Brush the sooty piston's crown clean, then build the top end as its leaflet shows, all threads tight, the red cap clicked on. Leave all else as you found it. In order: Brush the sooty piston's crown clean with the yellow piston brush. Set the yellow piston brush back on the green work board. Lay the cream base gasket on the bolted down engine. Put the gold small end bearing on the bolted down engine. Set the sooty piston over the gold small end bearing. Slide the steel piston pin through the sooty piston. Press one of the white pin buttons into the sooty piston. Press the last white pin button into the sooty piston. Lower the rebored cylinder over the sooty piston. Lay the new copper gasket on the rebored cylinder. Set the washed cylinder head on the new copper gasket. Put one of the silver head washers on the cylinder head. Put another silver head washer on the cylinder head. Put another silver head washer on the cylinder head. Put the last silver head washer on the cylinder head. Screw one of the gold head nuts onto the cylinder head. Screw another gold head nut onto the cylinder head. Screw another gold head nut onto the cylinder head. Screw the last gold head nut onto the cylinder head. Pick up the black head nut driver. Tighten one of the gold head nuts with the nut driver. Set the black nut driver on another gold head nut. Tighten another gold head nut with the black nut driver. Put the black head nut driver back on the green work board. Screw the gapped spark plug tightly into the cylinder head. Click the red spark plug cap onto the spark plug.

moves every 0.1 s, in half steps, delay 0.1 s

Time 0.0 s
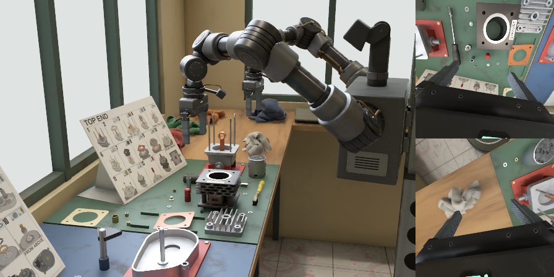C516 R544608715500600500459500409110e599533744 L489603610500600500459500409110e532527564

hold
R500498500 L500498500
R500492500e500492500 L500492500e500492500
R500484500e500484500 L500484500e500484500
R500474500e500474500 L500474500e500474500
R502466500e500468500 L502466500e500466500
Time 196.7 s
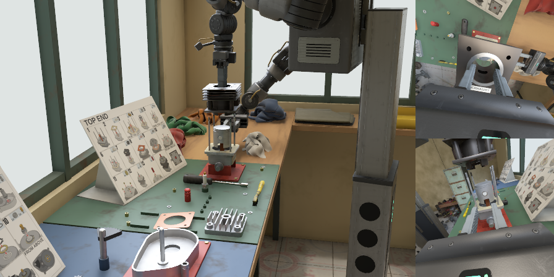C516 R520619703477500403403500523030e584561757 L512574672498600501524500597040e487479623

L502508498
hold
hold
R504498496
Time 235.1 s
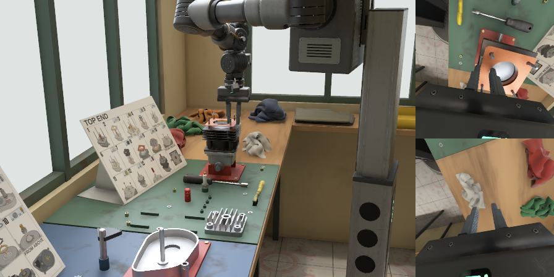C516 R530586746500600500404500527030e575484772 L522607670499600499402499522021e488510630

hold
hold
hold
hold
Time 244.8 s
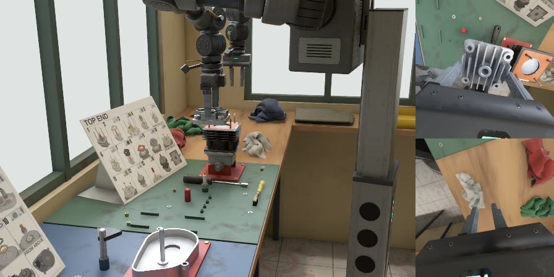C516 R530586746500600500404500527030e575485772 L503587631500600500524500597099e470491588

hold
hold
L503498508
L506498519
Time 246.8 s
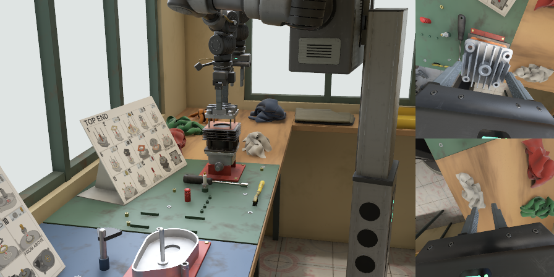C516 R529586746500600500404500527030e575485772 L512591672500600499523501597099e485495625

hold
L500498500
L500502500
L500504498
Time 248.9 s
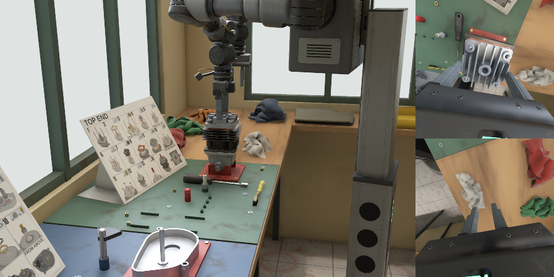C516 R529586746500600500404500527030e575485772 L512600672500600499523501597099e485502626

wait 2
L500498500
hold
L500500500
L500502498
L500504498
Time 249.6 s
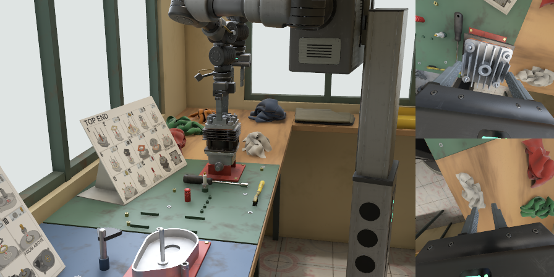C516 R530586746500600500404500527030e575485772 L512601672500600500523500597099e485503626

L500496500
hold
hold
hold
hold
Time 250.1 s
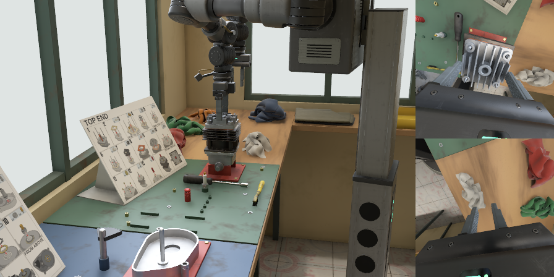C516 R529586746500600500404500527030e575485772 L512601672500600499523501597099e485503626

hold
L502500498500500500511
hold
hold
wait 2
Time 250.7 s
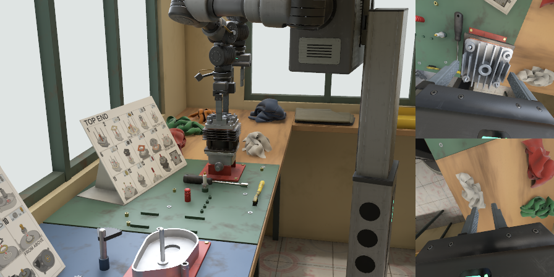C516 R530586746500600500404500527030e575485772 L513601672500600500523501597110e485503626

hold
R500502496500500500495 L500490500
R503508490500498500500e498516502 L498480496
R506516481500496500500e499528506 L494468485500502500500
R511522473500496500500e497532506 L488462466
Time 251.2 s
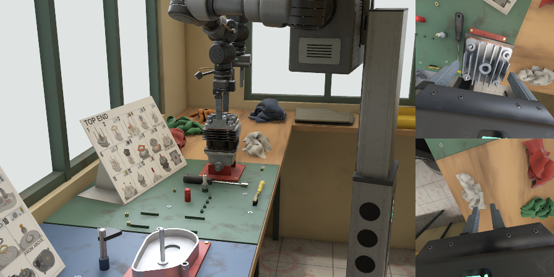C516 R530588745500600500403500526025e575487772 L512598671499600500523501597110e484501625

R515532461500494500500 L475470437
R516540452500492500500 L464484409
R519548442500490500500 L457496388
R520552436500488500500 L453498384
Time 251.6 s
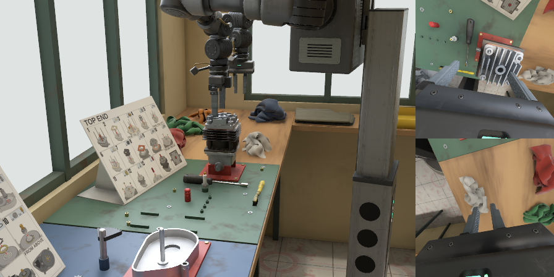C516 R533594738500600500402500522025e573492772 L508594659499600500524501597110e479497616

R522556432500488500500 L455498384e459490386
R524560432500488500500 L457498384e467486385
R526560433500488500500 L457496384
R526560433500488500500 L455496384
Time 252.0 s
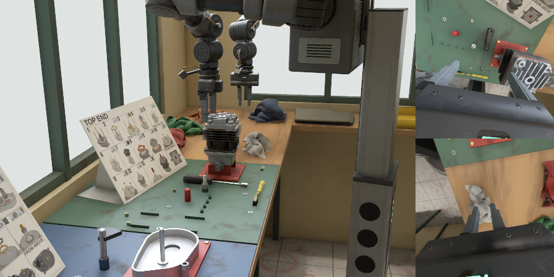C516 R537606724500600500401500513025e563502767 L498593635499600500524500597110e470495590

R526558431500488500500 L453498384
R524558430500488500500 L453498382
R524558432500488500500 L455498384
R524560432500488500500e459558453 L455496384e519494359
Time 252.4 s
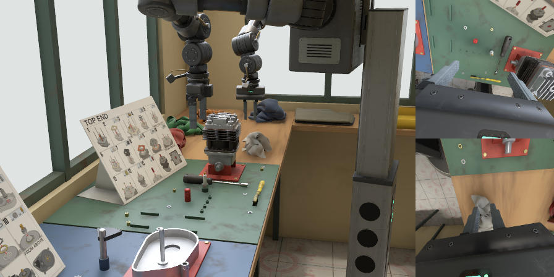C516 R542617711500600501400500505025e555513760 L490593613500600500524500597110e469495564

R526560433500488500500e459558451 L457496386e526494364
R524558434500488500500 L457496386e534494365
R524558434500488500500 L455498384e543504370
R524558434500488500500 L455498384500498500500e551502373
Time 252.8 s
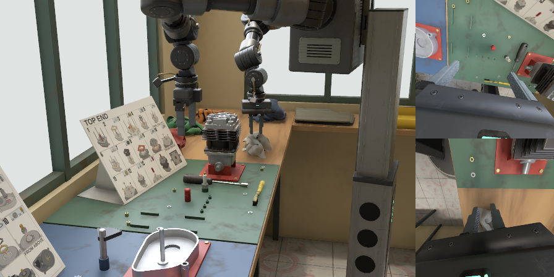C516 R546627701500600501400500498025e550522752 L483592594500600500524500597110e473494544

R521552438498488502500e493576455 L455498386
R519546444500490502500e500574464 L458496390
R517540456500492500500 L465498403
R514530465500494500500 L471496424
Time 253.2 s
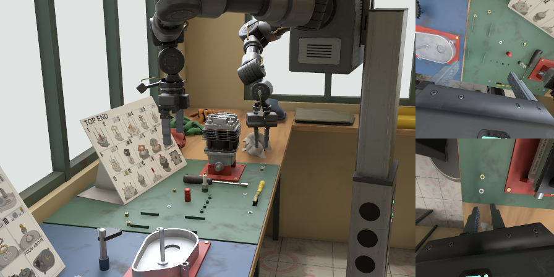C516 R550637689500600500400500491025e547535744 L474592572500600500523500597110e483495522

R509520477 L478498447
R506514487 L486500466
R503506494 L494500485
hold
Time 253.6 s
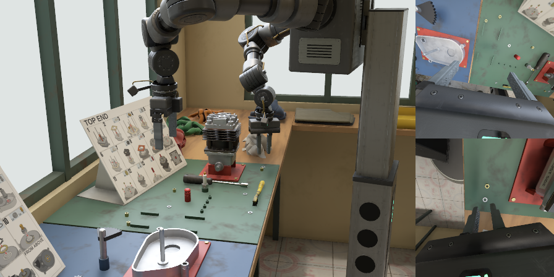C516 R552641685500600500401500489025e546541739 L471592563500600500523500597110e491497512

R500500500 L500498500
R500500500500498500500
hold
hold
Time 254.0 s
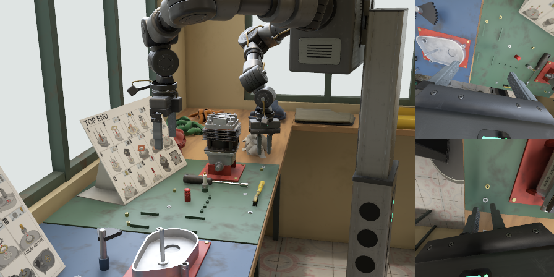C516 R552641685500600500401500489025e546541738 L471592563500600500523500597110e491497512

R500508502
R500518502
R500536502
R498548502
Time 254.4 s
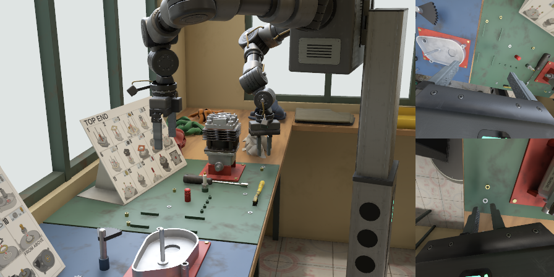C516 R552643685500600500401500488025e547542738 L471592562500600500523500597110e491497512

R500550502
R500542502
R500532500
R500524500
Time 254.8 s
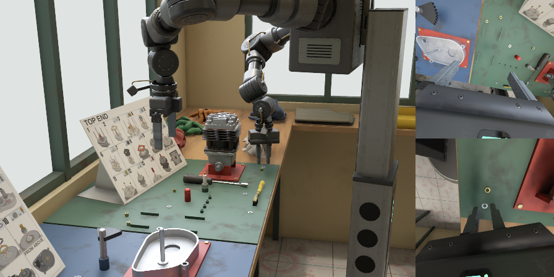C516 R551652685500600500401500488025e550549737 L471592563500600500523500597110e491497512

R500514500
hold
hold
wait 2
R500500500498500500500e509506507
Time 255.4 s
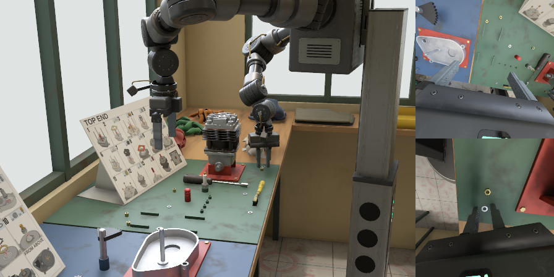C516 R551654685500600500401500488025e550550737 L471592563500600500523500597110e491497512

R500502500e515512508
R502504500e517516508
R502504498e512514503
R502504500
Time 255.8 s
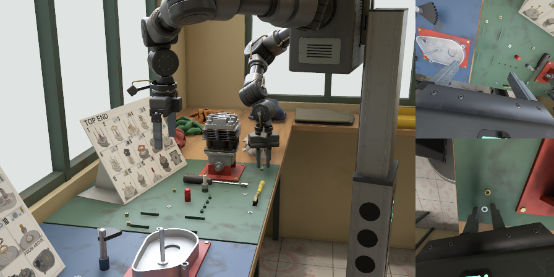C516 R551654685500600500401500488025e553552739 L471592563500600500523500597110e491497512

R500500500
hold
hold
hold
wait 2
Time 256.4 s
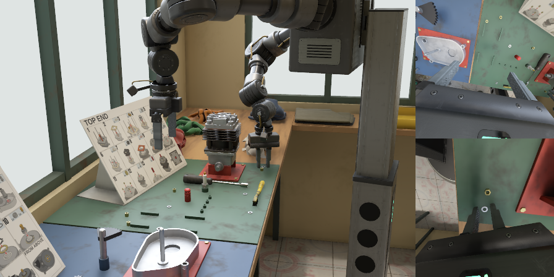C516 R551654685500600500401500488025e553552739 L471592563500600500523500597110e491497512

hold
R502500500500500500489
hold
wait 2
R500500500500500500497
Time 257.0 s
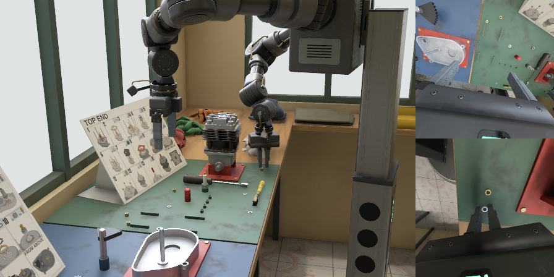C516 R551654685500600500401500488014e553552739 L471592563500600500523500597110e491497512

hold
R500500500500500500493
R500500500500500500493
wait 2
R500492500
R500484500
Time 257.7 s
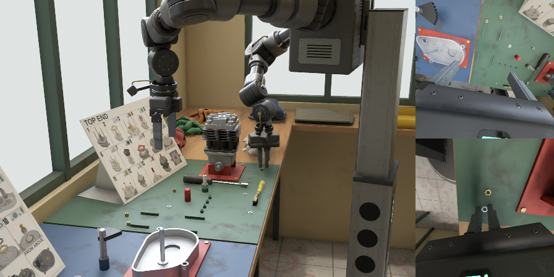C516 R551654685500600500401500488014e553552739 L471592563500600500523500597110e491497512

R500482500
hold
hold
hold
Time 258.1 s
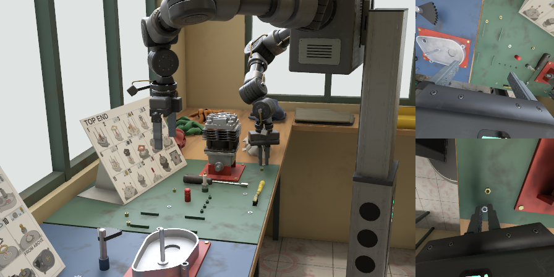C516 R551652685500600500401500488014e552551739 L471592563500600500523500597110e491497512

R500490500
R500476500
R496454498500498500500
R493434495500496500500
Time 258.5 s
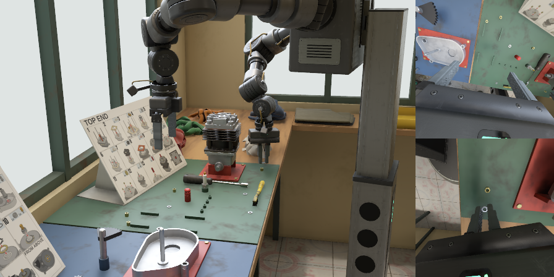C516 R551648685500600500401500488014e551548740 L471592563500600500523500597110e491497512

R483408488500492500500
R478392483500490500500
R471382476500486500500
R463382473502484498500e436388462
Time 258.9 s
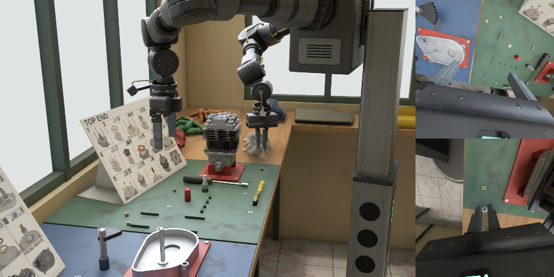C516 R548632683499600499401499483014e546539739 L471592563500600500523500597110e491497512

R457384469502480498500e435370454
R454384466502478498500e445368453
R452386462500478500500
R448390462500476500500e472382461 Le500500502
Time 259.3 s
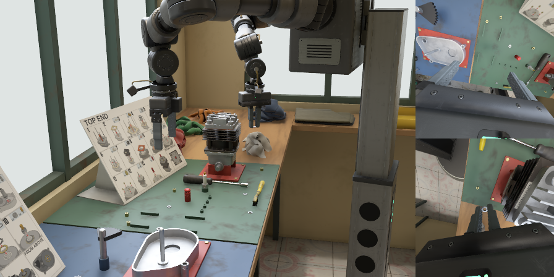C516 R540610677500600500404500471014e535518732 L470592562500600500523500597110e491497512

R437412454500470500500e476392449
R426438445500466500500e477416437
R422466443500466500500
R428486447500468500500
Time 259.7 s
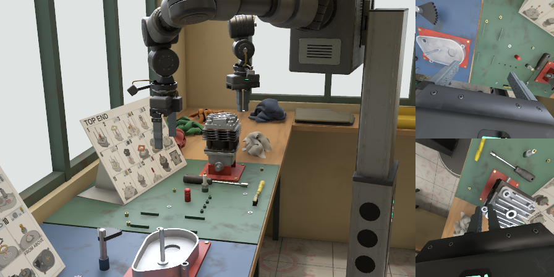C516 R526594666500600500413500450014e529496720 L471591563500600500523500597110e491497512

R448498462500476500500
R467500476498484500500
R485500490
hold
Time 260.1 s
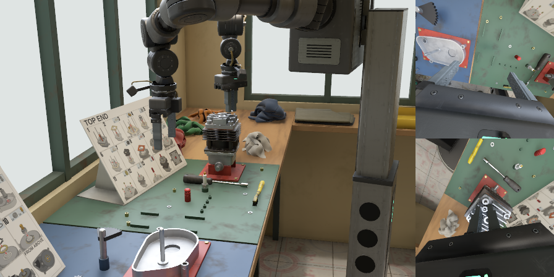C516 R519593661500600500420500440014e528496714 L470592562500600500523500597110e491497512

hold
hold
hold
R500506500
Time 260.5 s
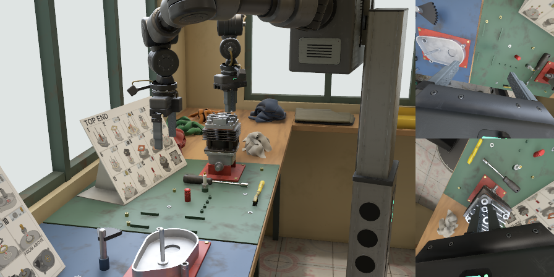C516 R519593661500600499420500440014e528496714 L471592563500600500523500597110e491497512

R500514498502500500500
R502522498
R502524498
R500522498
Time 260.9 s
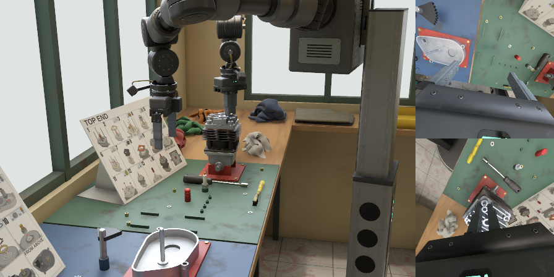C516 R519597660500600500420500440014e527498713 L471592563500600500523500597110e491497512

R500516498
R500508500
hold
hold
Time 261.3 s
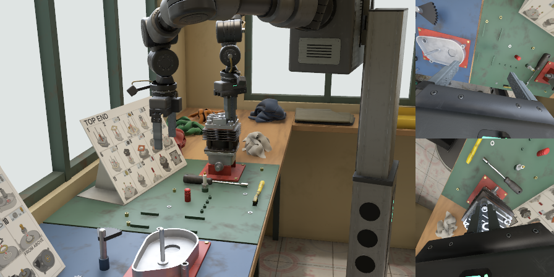C516 R519599660500600500420500440014e527500712 L471592563500600500523500597110e491497512

hold
R500502500
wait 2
R500502500
R502504500
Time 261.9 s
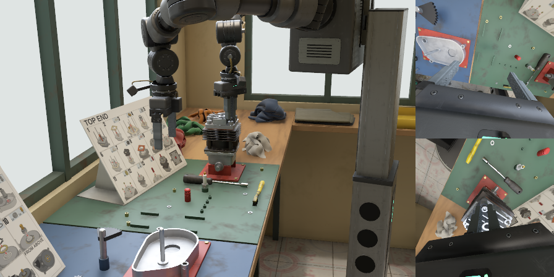C516 R519599660500600500420500440014e527500712 L471592563500600500523500597110e491497512

hold
R500500500
R500498500
hold
hold
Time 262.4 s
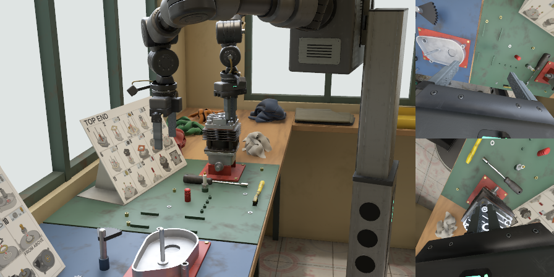C516 R519600660500600500420500440014e527501712 L471592563500600500523500597110e491497512

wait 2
R500494502
R500488502
R500478504
R500472504
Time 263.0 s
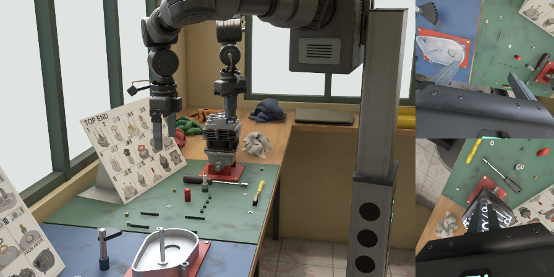C516 R519598660500600500420500440014e527499713 L470592563500600500523500597110e491497512

R499472506
R500480504498500500500
R500488502
hold
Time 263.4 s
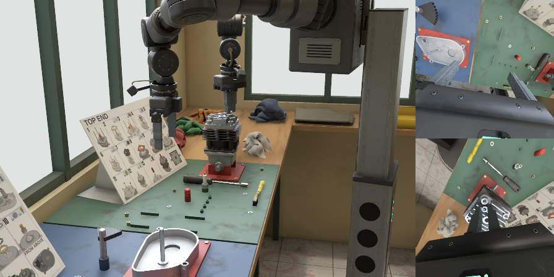C516 R519594661500600500420500440014e528496714 L471592562500600500523500597110e491497512

hold
hold
R500508500
R502516498
R502522496
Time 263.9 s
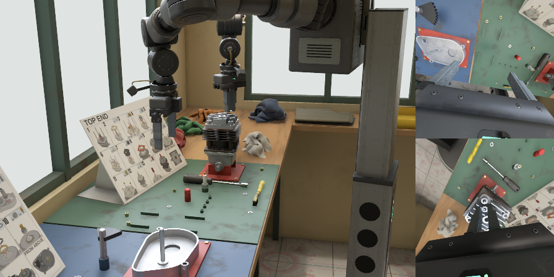C516 R518594661500600500420500440014e528496714 L471592562500600500523500597110e491497512

R502524496502500502500
R500522496
R502518498
R500508500500500500500
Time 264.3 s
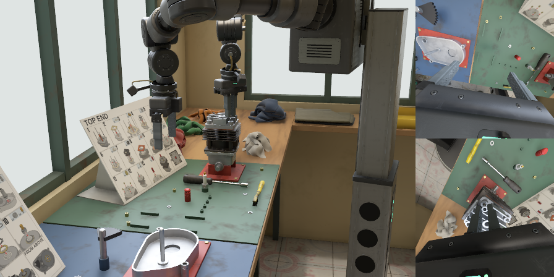C516 R519598660500600500420500440014e527499713 L471592563500600500523500597110e491497512

hold
R500500500
hold
hold
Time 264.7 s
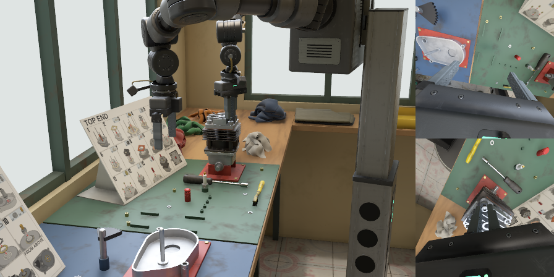C516 R519599660500600500420500440014e527500712 L471592563500600500523500597110e491497512

hold
R500502500
hold
hold
R502502500
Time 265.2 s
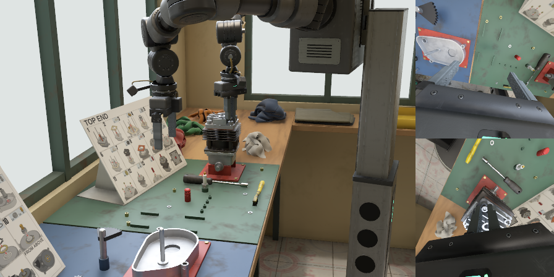C516 R519599660500600500420500440014e527501712 L471592563500600500523500597110e491497512

R502504500
hold
R500504500
R500500500
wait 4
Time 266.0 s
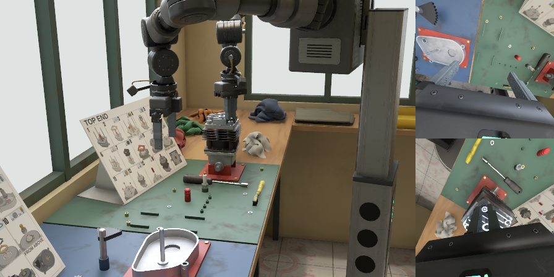C516 R519600660500600500420500440014e527501712 L471592563500600500523500597110e491497512

hold
R500500500500500500510
R500500500500500500507
hold
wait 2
